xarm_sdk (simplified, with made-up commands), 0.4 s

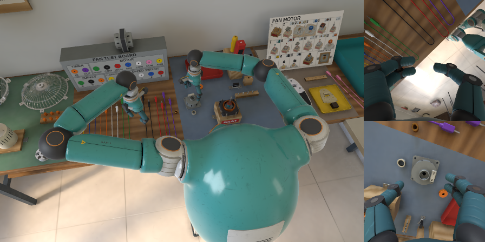R 505 66 92, 0 1 -100, 94 35 0, 85, tips 0 -52 146, 12 50 147, -12 50 147. L 317 345 202, -1 0 -100, -76 -65 1, 32, tips 0 25 130, 12 -24 131, -12 -24 131. Base. Camera -254 233 1068, 52 -7 -85, -15 -99 -1
right.set_servo_cartesian([505.1, 66.3, 92.0, 180.0, -0.6, 110.7])
right.set_gripper_position(571)
right.move_thumb(0.0, -51.7, 145.8)
right.move_index(11.5, 50.1, 146.9)
right.move_middle(-11.5, 50.1, 147.1)
left.set_servo_cartesian([316.7, 344.6, 202.5, 179.2, 0.3, -49.6])
left.set_gripper_position(216)
left.move_thumb(0.0, 25.2, 129.6)
left.move_index(11.5, -24.1, 130.5)
left.move_middle(-11.5, -23.8, 131.0)
base.move(0.0, 0.0, 0.0)

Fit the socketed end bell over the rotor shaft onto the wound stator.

right.set_servo_cartesian([505.2, 66.4, 88.0, 179.8, -0.7, 110.6])
right.set_gripper_position(580)
right.move_thumb(0.0, -52.3, 145.8)
right.move_index(11.5, 50.9, 146.9)
right.move_middle(-11.5, 50.9, 147.0)
left.set_servo_cartesian([316.6, 344.8, 202.2, 179.2, 0.3, -49.6])
left.set_gripper_position(217)
left.move_thumb(0.0, 25.0, 129.5)
left.move_index(11.5, -24.3, 130.5)
left.move_middle(-11.5, -23.9, 130.9)
base.move(0.0, 0.1, 0.0)
